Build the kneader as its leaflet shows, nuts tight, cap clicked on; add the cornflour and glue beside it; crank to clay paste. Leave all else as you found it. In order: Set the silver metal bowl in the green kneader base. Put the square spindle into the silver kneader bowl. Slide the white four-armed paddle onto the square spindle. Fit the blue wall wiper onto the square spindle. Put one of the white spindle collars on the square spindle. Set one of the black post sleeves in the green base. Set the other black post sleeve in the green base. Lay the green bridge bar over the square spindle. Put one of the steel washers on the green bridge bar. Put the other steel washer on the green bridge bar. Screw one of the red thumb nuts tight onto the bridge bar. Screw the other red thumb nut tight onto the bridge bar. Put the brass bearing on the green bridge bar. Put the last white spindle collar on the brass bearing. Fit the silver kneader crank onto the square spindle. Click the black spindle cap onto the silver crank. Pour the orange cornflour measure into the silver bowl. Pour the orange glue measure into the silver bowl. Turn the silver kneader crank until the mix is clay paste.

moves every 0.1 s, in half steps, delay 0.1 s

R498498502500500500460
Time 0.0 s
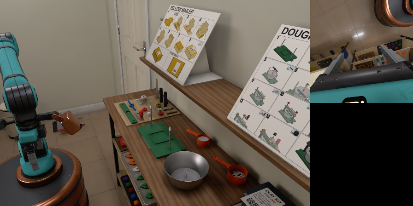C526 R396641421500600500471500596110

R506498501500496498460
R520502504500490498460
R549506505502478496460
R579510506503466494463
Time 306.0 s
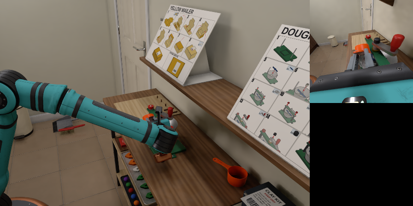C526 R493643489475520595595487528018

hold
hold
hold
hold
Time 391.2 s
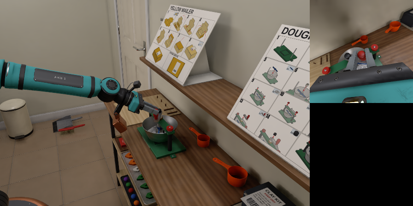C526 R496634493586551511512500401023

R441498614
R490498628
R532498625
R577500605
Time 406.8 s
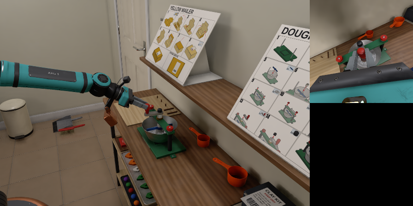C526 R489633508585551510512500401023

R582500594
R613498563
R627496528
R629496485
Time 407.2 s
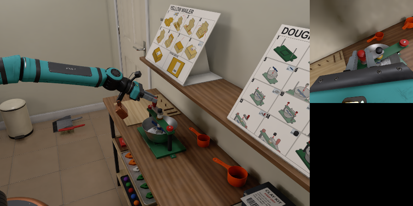C526 R505634521585552510512500401023

R618496448
R590494411
R555494384
R507496371
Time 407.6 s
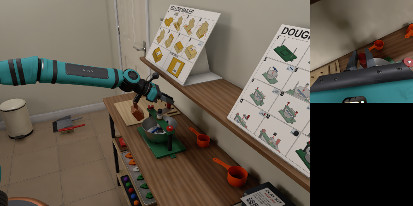C526 R522634511585551512513501401023

R463496373
R419498395
R390498424
R372500462
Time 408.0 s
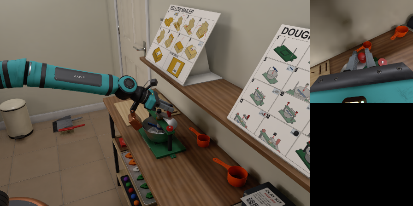C526 R513634492586551512513501401023

R365500497
R375500540
R395498575
R432498607
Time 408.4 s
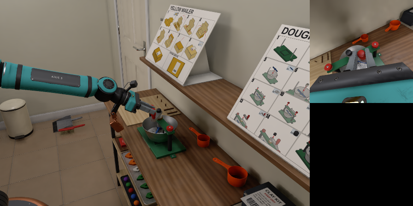C526 R493634495586551510512500401023

R472498627
R522498626
R563500612
R599498583
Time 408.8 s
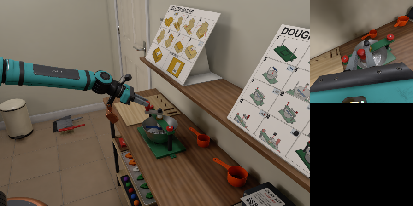C526 R492634515585551510512500401023

R621498550
R629496507
R628496471
R606496431
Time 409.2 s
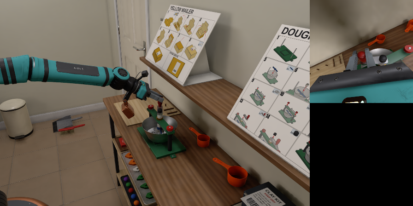C526 R512634520585552511512500401023

R578496398
R536496376
R493496368
R444496381
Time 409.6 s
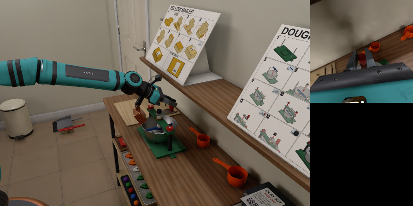C526 R522634503585551512513501401023

R406498405
R380498439
R367500475
R369500517
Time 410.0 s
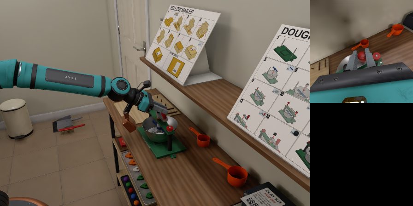C526 R506634490586550511513501401023

R381500554
R410500589
R445498616
R492498627
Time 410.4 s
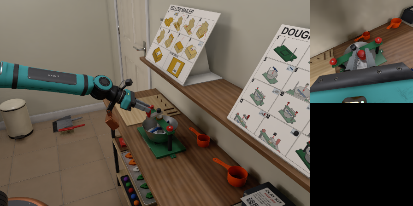C526 R490634501585551510512500401023

R536498623
R580500601
R611500571
R630498532
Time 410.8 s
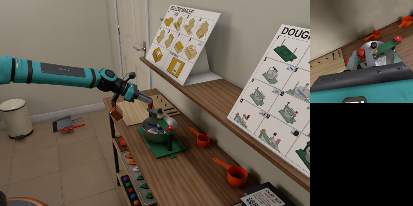C526 R498634520585552510512500401023

R632498495
R620496452
R598496418
R561494387
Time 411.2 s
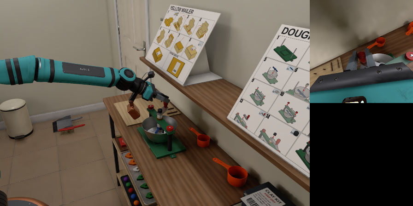C526 R518634516585551511513500401023

R522496371
R472496374
R429498388
R394498420
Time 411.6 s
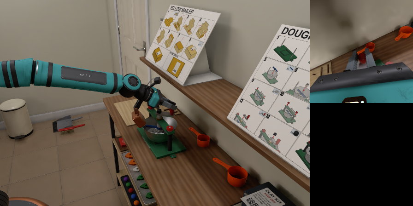C526 R518634496585551512513501401023

R375498452
R367500495
R372500531
R394500571
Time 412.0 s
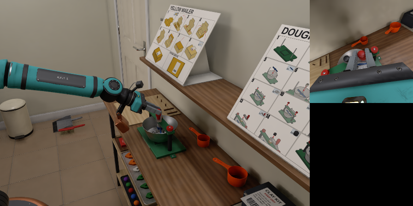C526 R498634492586551511512500401023

R424500602
R468498624
R509500632
R558500617
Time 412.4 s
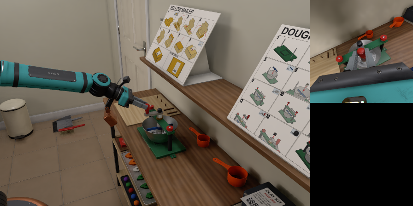C526 R489633509585551510512500401023

R593500591
R620498555
R632498517
R628496475
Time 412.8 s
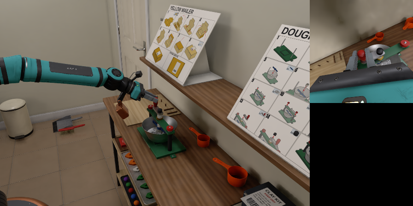C526 R506634521585552511512500401023

R613496439
R583494403
R547494381
R499496369
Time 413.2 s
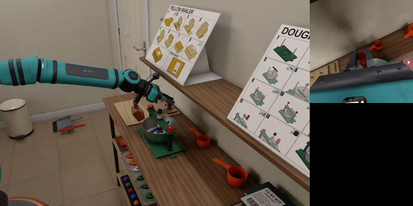C526 R522634510585551512513501401023

R456496376
R414498400
R385498431
R369498473
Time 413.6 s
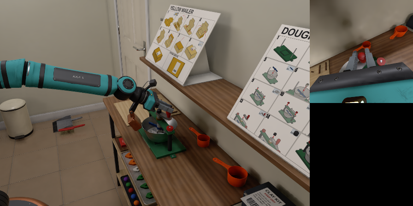C526 R512634492586550511513501401023

R370498509
R391500539
R419500552
R447500555
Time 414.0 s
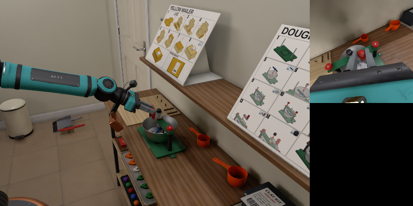C526 R494634494586551510512500401023

R469498549
R485498534
hold
hold
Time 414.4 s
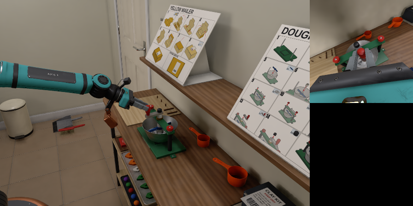C526 R489634500585551510512500401023

hold
hold
hold
hold
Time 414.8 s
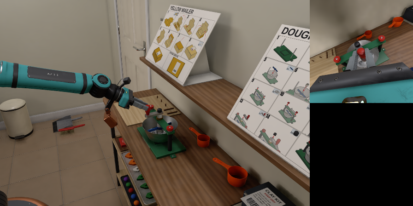C526 R489634501585551510512500401023

R499500512
R497500526
R499500548
R507500570
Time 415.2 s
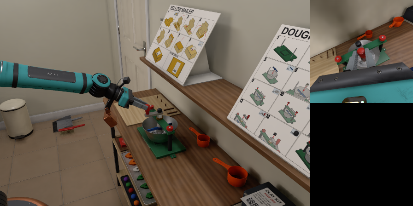C526 R488634504585551510512500401023

R533500587
R562500596
R597498583
R622500554
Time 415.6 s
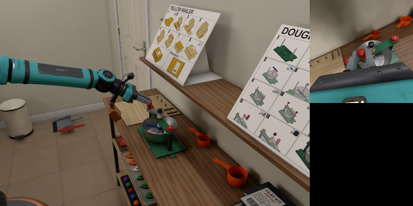C526 R496634518585552510512500401023

R634496511
R630496471
R608494429
R578494394
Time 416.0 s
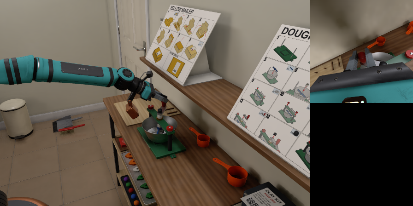C526 R517634518585552511513500401023

R532496372
R487496365
R438498381
R400498405
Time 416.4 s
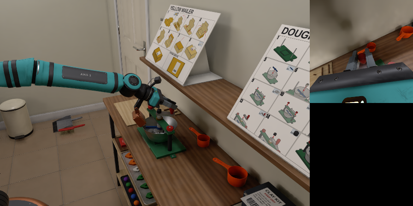C526 R520634497585551512513501401023

R374498446
R362500483
R368500529
R384500566
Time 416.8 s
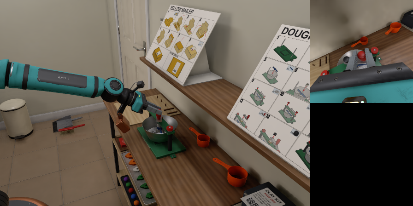C526 R499634491586551511512500401023

R420498602
R458498625
R509496630
R554498619
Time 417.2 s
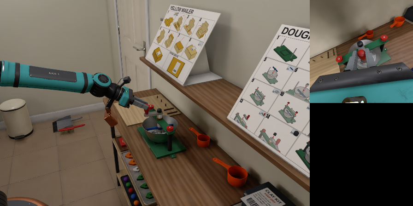C526 R489634509585551510512500401023

R595500589
R620498557
R632496513
R632496473
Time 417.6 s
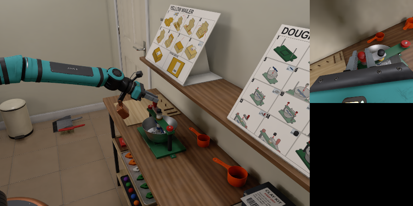C526 R506634521585552511512500401023

R612496429
R582496393
R535496370
R491496362
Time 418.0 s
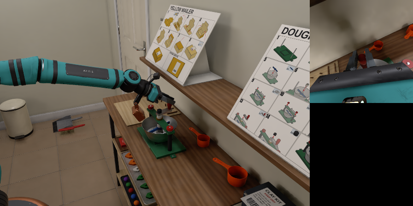C526 R522634509585551512513501401023

R442496377
R404498401
R376498440
R363498477
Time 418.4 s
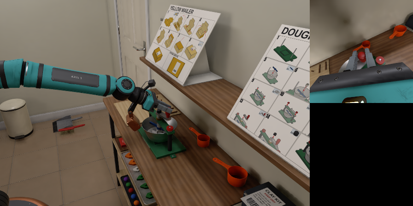C526 R511634491586550511513501401023

R366500525
R382500564
R415500599
R456498623
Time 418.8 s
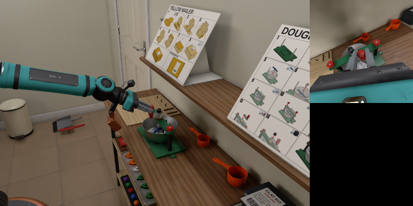C526 R491634498585551510512500401023

R507498630
R550496622
R594500593
R620500561
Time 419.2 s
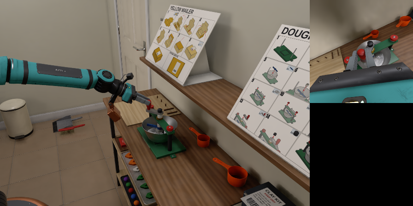C526 R495634518585552510512500401023

R636498517
R634496477
R614494433
R587494399
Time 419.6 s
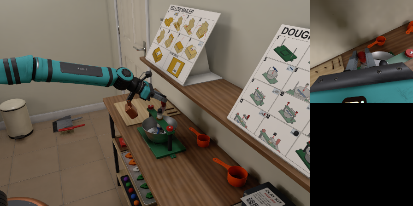C526 R516634518585552511513500401023

R542494373
R497496364
R446496377
R406498401
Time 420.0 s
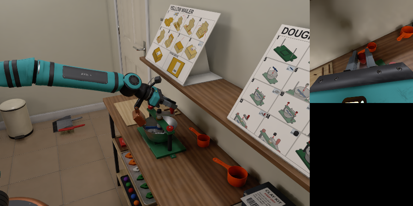C526 R520634498585551512513501401023

R378498440
R363500477
R368500523
R381500560
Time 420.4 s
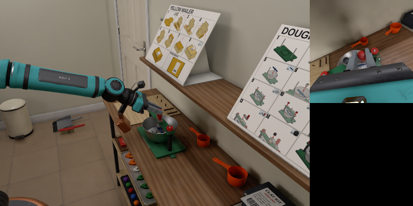C526 R500634491586550511512500401023

R413500597
R452500621
R503498630
R548498624
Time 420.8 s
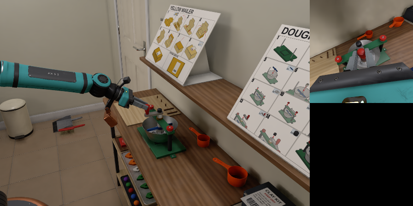C526 R489634508585551510511500401023

R592500598
R621500565
R635498521
R635496483
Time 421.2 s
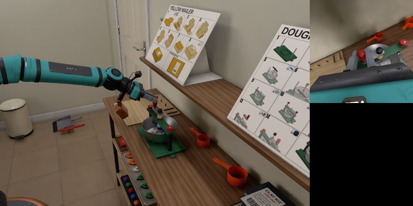C526 R505634521585552510512500401023

R614496437
R587494401
R544494375
R501496365
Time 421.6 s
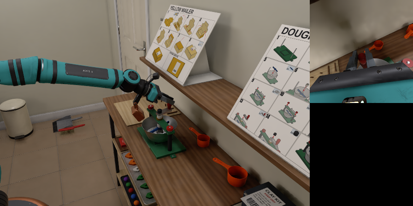C526 R522634510585551512513501401023

R450498376
R410498398
R379498435
R365498473
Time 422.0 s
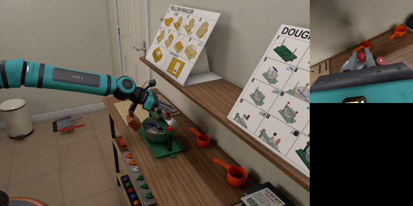C526 R512634491586550511513501401023

R365500519
R379500558
R413500593
R451498617
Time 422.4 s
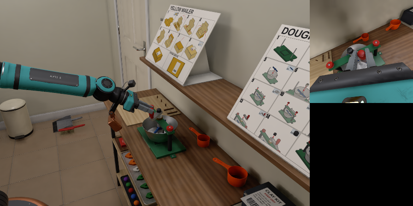C526 R492634497585551510512500401024

R491498617
R522498602
R537500573
R537498547
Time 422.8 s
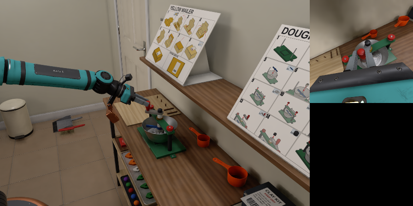C526 R492634514585551510512500401023

R524498524
hold
hold
hold
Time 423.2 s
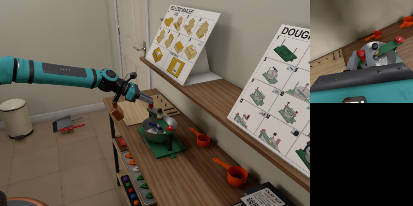C526 R495634517585551511512500401023

R500498500500498500519
hold
hold
hold
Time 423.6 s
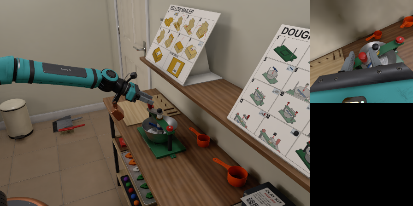C526 R495634517585551511513500401042

hold
hold
R486490497
R471480495
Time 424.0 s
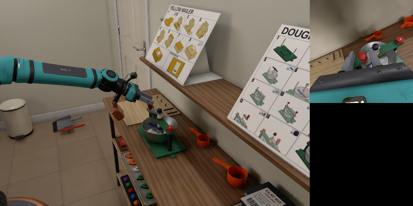C526 R495634517585551511513500401042

R447464493
R429452491500500500528
R417442490
R417438490
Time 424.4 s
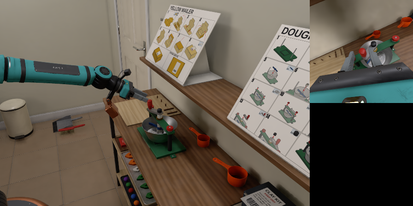C526 R485627516585551511513500401064

R431446491
R447460493
R469476495
hold
